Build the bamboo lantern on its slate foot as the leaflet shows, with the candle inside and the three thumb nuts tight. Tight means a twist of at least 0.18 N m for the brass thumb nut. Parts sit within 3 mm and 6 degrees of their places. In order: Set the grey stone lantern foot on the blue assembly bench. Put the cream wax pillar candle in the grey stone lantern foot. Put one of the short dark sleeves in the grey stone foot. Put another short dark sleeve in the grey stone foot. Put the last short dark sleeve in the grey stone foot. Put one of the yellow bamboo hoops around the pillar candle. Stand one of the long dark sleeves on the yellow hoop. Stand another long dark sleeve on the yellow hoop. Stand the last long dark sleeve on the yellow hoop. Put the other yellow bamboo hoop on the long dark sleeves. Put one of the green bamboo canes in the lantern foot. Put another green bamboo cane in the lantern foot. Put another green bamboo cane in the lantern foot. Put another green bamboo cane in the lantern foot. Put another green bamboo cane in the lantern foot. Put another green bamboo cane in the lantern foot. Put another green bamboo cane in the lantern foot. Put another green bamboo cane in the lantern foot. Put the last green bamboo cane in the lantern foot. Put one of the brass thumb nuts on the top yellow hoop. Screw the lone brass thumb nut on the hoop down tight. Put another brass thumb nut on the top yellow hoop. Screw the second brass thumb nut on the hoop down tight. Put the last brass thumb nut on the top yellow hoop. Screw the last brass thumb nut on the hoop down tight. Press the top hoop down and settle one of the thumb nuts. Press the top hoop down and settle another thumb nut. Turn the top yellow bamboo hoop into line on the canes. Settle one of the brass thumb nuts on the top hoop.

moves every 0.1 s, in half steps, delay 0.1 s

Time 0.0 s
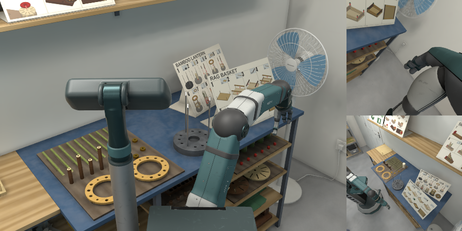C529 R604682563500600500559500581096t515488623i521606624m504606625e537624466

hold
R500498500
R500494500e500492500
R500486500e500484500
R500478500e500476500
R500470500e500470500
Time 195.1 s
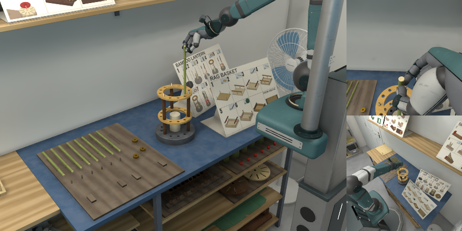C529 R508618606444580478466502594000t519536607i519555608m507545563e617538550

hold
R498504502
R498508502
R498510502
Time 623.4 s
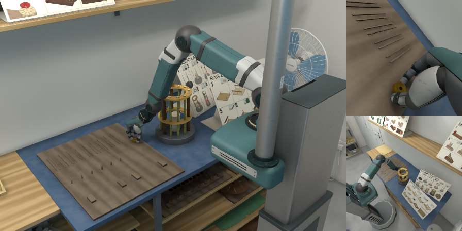C529 R450719599500600500419500559009t515530625i516565626m507544568e511590560

hold
Rt501509498i501491498
Rt500503499i500497499m500500501
Rt500499500i500501500m500500502
Rt500497500i500503500
Rt500495500i500505500
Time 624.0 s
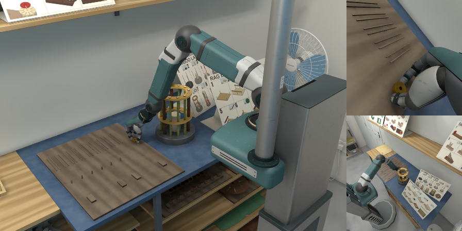C529 R450719599500600500419500559011t515528625i515566626m507544567e511590560

Rt500488499i500511499m500500502
Rt500491499i500508499m500499503
Rt500495500i500504500m500500505
hold
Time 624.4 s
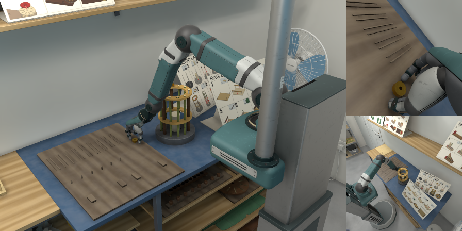C529 R450719599500600500419500559025t515519624i515576625m507543570e511590560

Ri500499500m500501503
Ri500499500
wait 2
Rt501513500i500488500
hold
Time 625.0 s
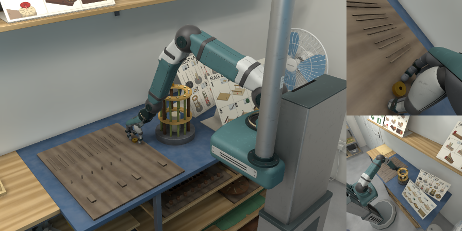C529 R450719599500600500419500559026t515519625i515575626m507544574e511590560

Rt500513500i500487500
Rt500504499i500496499
Rt500506498i501493498m500500498
Rt501510496i502490496m500500497
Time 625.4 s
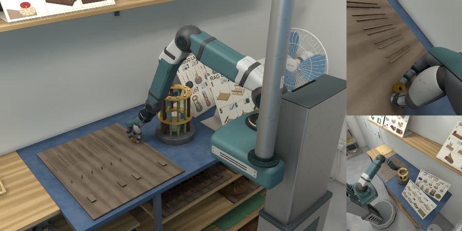C529 R450719599500600500419500559011t515528625i515565626m507544574e511590560

Rt501511497
Rt501512497i502489497m500500497
Rm500500497
Rm500500497
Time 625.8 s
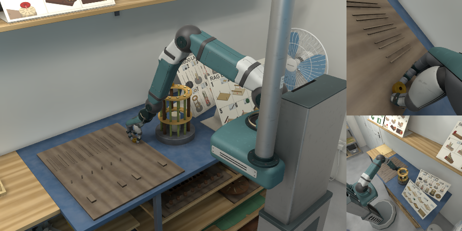C529 R450719599500600500419500559010t515529624i516564625m507544571e511590560

Rm500500497
hold
Rm500500497
R500492500
R500478500m500500497
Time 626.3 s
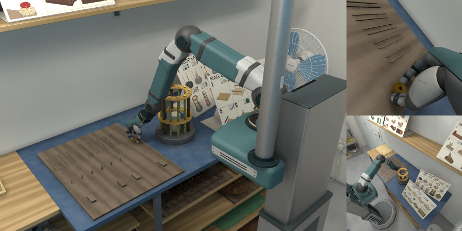C529 R450719599500600500419500559010t515529624i516564625m507544566e511590560

R502464500
R502452500
R500434500
R500414500
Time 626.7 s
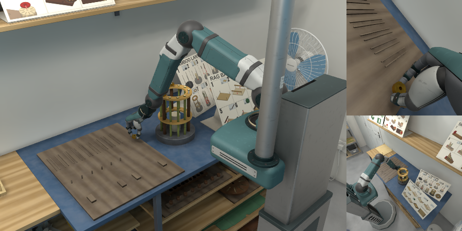C529 R450713599500600500419500559010t515529624i516564625m507544564e513585558

R500398500
R500392500
R502390500
R508390502
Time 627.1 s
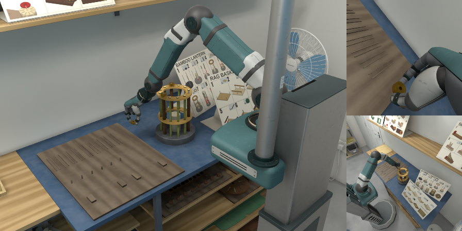C529 R450692599499600500419499559010t515529624i516564625m507544564e520570553

R522394505500502498500
R538400508500506498500
R557412511500508500500
R577426516500512500500
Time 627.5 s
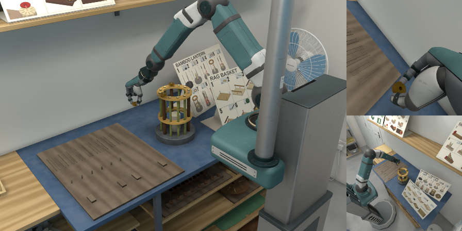C529 R455670600500600500421500561010t515529624i516564625m507544564e532557546

R591446520498516500500
R601464523498518498500
R607476525500518498500
R609482525500520498500
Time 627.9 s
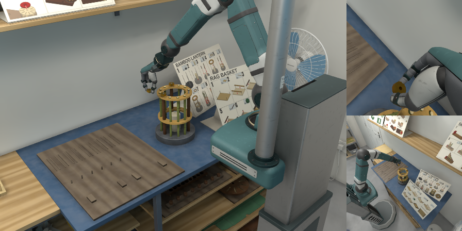C529 R473657603499600500428500569010t515529624i516564625m507544564e546547541

R613484525500522500500
R613484527500524500500
R607486527500522498500
R599488523498522498500
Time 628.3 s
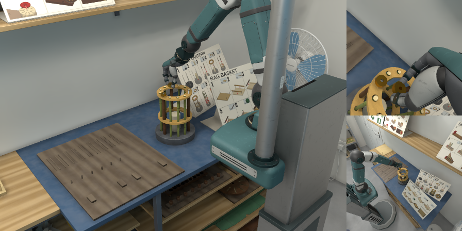C529 R495653608499600500439499579010t515529624i516564625m507544564e557542535

R581498520498518498500
R555514513500512498500
R528522509
R512514507
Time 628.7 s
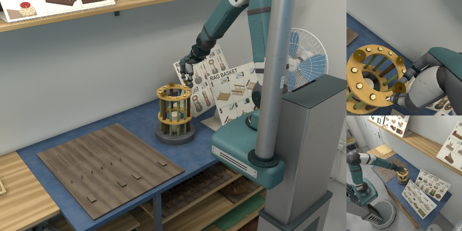C529 R511653611499600500450500586010t515529624i516564625m507544564e563541533

R506504504
hold
hold
hold
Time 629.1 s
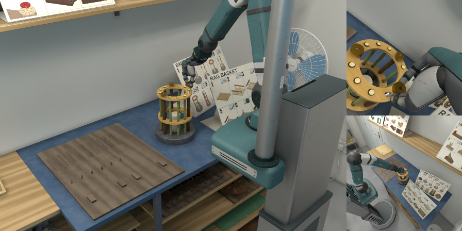C529 R513655612500600500450500587010t515529624i516564625m507544564e563541534

hold
R500504500
R500508500t502511497i501489497m500501499
R500512500
R500512500
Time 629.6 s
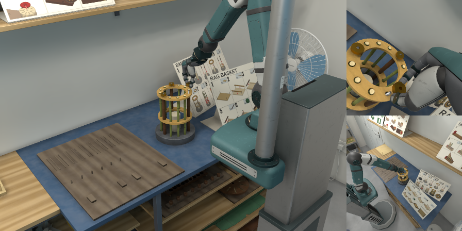C529 R513656612500600500450500587010t516529624i516564625m507544563e562541535

R500512500
R500510500
R500510500
R500510500
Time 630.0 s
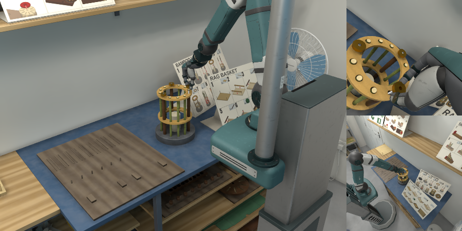C529 R513658612500600500450500587010t517529624i515564625m507545563e561542536

R500510500
R500510500
R500508500
R500508500
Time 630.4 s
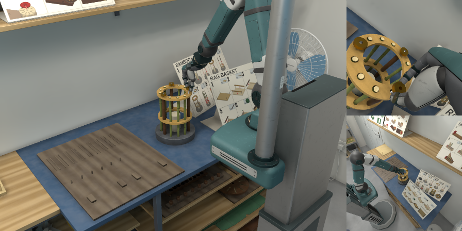C529 R513660612500600500450500587010t517529624i515564625m507545563e560542538

R500508500
R500510500
R500510500
R500508500
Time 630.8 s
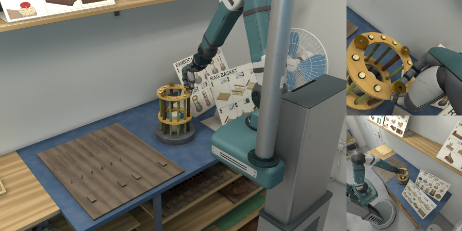C529 R513662612500600500450500587010t517529624i515564625m507545563e560543539

hold
R500502500
Rt500511498i502488497
hold
Rt500510497i501490497m500500501
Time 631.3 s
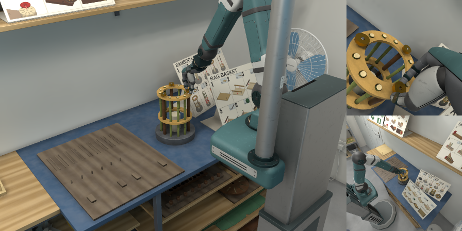C529 R513663612500600500450500587010t516530625i515565626m507545563e559543540

Rt500500499i500500499m500500502
Rt500495500i500505500
Rt496496500i504504500m500500503
Rt491499500i510501500
Rt486504500i514496500m500500502
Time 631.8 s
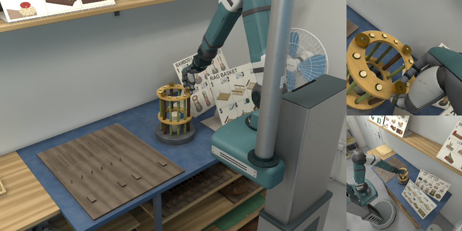C529 R513663612500600500450500587015t516526624i516568625m507545565e559543540

Rt487506500i513494500m500500502
Rt493508500i506493500
Rt502510500i499490499
Rt508512498i494488497m500500501
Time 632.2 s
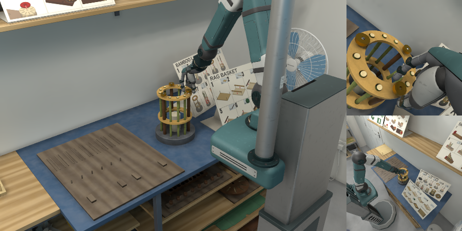C529 R513663612500600500450500587008t501531625i531563626m507545567e559543540

Rt511509499i494490497
Rt510507499
Rt510507499i494492497
Rt510508498i494492497m500500501
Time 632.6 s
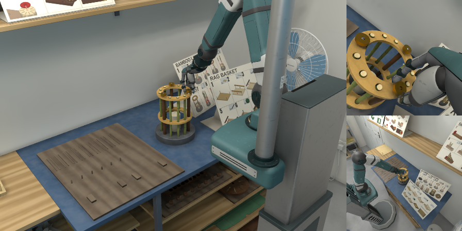C529 R513663612500600500450500587003t504534625i528559625m507545568e559543540

R500500500t511509498i493492497
Rt512510497i494492497
Rt512511496i494491496
Rt511512496i495490496
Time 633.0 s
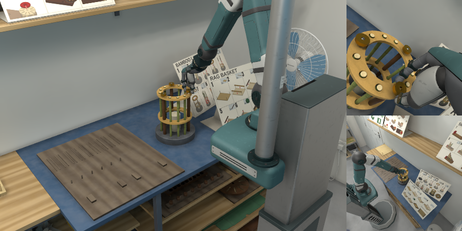C529 R513663612500600500450500587008t508531625i522563626m507545569e559543540

Rt509512496
Rt505500500i497500500
Rt503498500i498502500
Rt502496500i498504500
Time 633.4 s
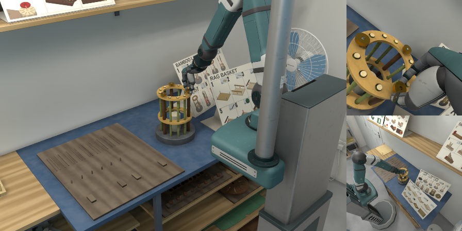C529 R513664612500600500450500587010t516529625i516565626m507545569e559543540

Rt499496500i500503500
Rt493498500i507502500
Rt486502500i513498500
Rt484506500i515494500
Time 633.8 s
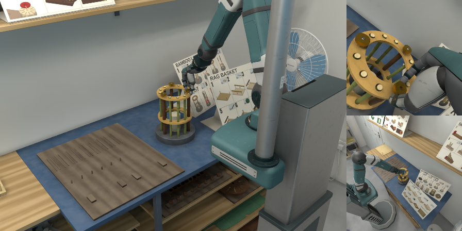C529 R513663612500600500450500587016t515525625i517569626m507545569e559543540

Rt489508499i510493499
Rt498510499i502491499
Rt506512499i495489498
Rt509512498i493488497
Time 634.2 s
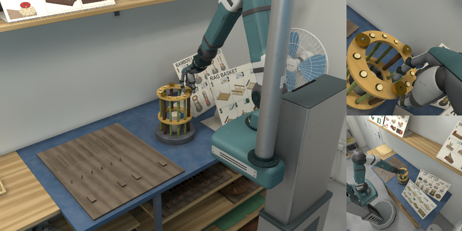C529 R513663612500600500450500587005t501533624i531562625m507545569e559543540

Rt510508499i495492497
Rt510507499i495492497
Rt511507499i495492497
Rt511508498i494492497
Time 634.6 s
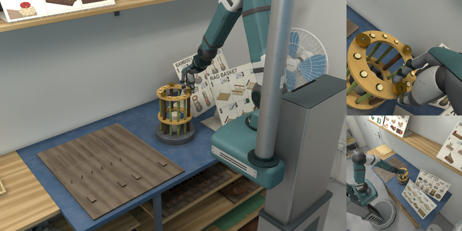C529 R513663612500600500450500587003t504534625i527560625m507545569e559543540

Rt511509497i493492497
Rt511510496i493491496
Rt511512496i494490496
Rt510512496
